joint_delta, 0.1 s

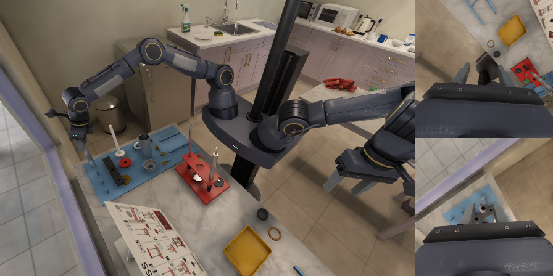R joints 11 62 1 47 -30 56 31, 693 -349 153, 21 -12 -97, -50 -87 0, 40. L joints -56 -39 -53 107 -50 99 43, 253 441 365, 0 0 -100, 65 -76 0, 63. Torso joints 590. Base. Camera 713 362 762, -53 -48 -70, -73 67 9

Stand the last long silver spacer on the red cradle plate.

R510508519501478495510500 B500500500
